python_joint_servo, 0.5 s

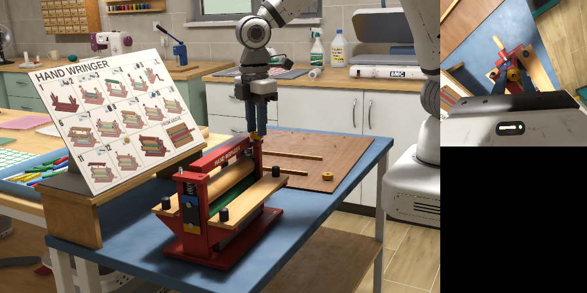R joints -42 18 107 0 55 157, 421 325 220, 0 0 -100, -91 41 0, 31. Torso joints 544. Base. Camera -148 1259 528, 56 -77 -30, -82 -57 -6
arm.servo_j([-0.733, 0.312, 1.865, -0.002, 0.960, 2.732])
arm.gripper.move(0.031)
torso.move(0.544)
base.move(0.000, 0.000, 0.000)

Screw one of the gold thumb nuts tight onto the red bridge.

arm.servo_j([-0.734, 0.314, 1.864, -0.005, 0.961, 2.279])
arm.gripper.move(0.046)
